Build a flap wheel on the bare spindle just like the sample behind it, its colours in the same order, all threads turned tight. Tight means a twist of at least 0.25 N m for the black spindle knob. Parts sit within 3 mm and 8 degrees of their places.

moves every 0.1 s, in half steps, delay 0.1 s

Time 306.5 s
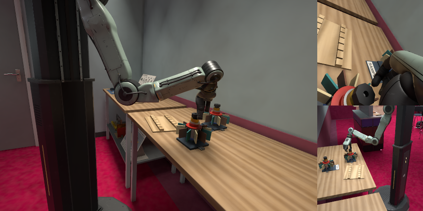C515 R555562431501600502523498597027t519523629i522586630m508553589r487548580e471531406

R467502508
R467502520t505502499
R472502523
R481502489t502503498
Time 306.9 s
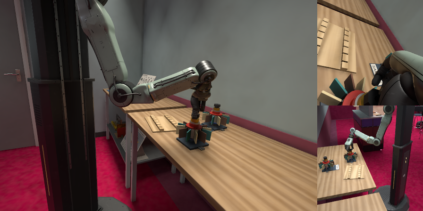C515 R548562433501600502523498597028t524523630i522588630m508553589r487548580e465533407

R488502453499500502500t500503498
R503500460t499501499
R519500488t499500500
R529500499t498499501
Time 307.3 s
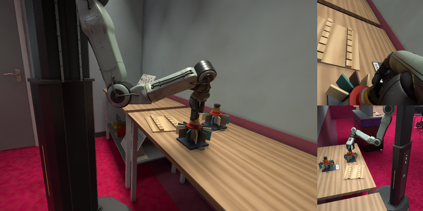C515 R548562427500600502522498597027t523525628i523591631m508553589r487548580e466533406

R532500493i499496500
R529500483
R521500480i500495499
R508498498
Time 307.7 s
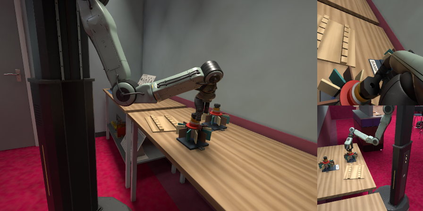C515 R554562425500600502523499597028t522525629i522591631m508553589r487548580e471531404

R495498520i500494498
R486500524
R480500518i500497499
R488500509
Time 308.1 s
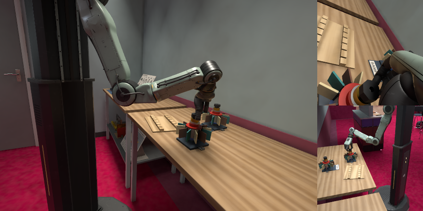C515 R552562429500600501523499597025t522525629i522585630m508553589r487548580e469532406

Ri499502501
hold
Ri499503501
Rt500502500i500498500
